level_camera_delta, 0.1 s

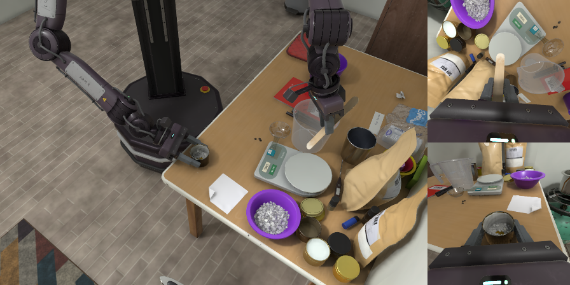R -43 891 644, 88 38 -29, -31 0 -95, 62. L 300 680 587, 27 96 -11, -16 16 97, 22. Camera 918, 0 79 62, 100 0 0

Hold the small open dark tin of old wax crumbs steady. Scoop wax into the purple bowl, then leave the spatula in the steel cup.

R500500500500500500494 L548496525508521488478
